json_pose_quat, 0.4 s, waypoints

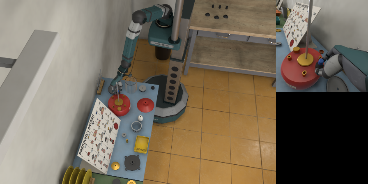R 266 579 103, -26 34 -91, 79 62 1, 11, tips 16 28 124, 15 63 125, 7 45 63. Base. Camera -226 1664 1763, 17 -56 -81, -96 -29 0
{"arm": {"position": [0.266, 0.579, 0.103], "rotation": [0.194, -0.425, -0.879, -0.097], "gripper": 0.011, "thumb": [0.016, 0.028, 0.124], "index": [0.015, 0.063, 0.125], "middle": [0.007, 0.045, 0.063]}, "base": [0.000, 0.000, 0.000]}

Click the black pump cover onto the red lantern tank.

{"arm": {"position": [0.265, 0.578, 0.108], "rotation": [0.194, -0.425, -0.879, -0.092], "gripper": 0.000, "thumb": [0.016, 0.050, 0.117], "index": [0.019, 0.042, 0.117]}}
